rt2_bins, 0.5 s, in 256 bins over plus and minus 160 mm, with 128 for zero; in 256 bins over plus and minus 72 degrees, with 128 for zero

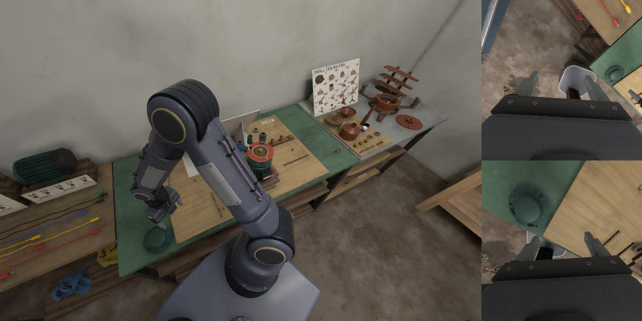R 399 -60 125, 0 -1 -100, 30 -95 1, 90. L 436 401 324, 0 -1 -100, 26 -96 1, 92. Base. Head -46 52. Camera 25 -54 792, 43 -45 -78, -72 -69 0

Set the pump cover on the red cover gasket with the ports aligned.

0 140 196 101 129 128 135 47 128 128 128 128 128 128 41 128 128 128 128 128
